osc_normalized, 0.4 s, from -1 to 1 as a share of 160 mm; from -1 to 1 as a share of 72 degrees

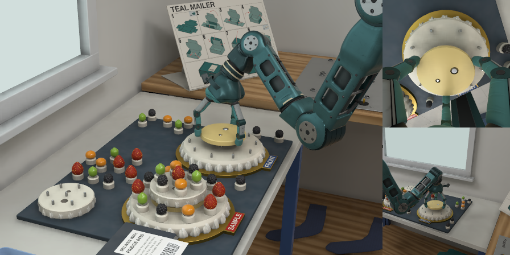R 474 -45 84, 0 0 -100, -78 -63 0, 113, tips 0 -66 153, 56 32 153, -56 32 153. Base. Camera -253 1100 684, 54 -74 -40, -81 -59 1

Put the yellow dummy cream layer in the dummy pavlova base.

[0.002, 0.000, -0.066, 0.000, 0.000, 0.000, -0.33, 0.000, 0.000, 0.000, 0.000, 0.000, 0.000, 0.000, 0.000, 0.000, 0.000, 0.000, 0.000]
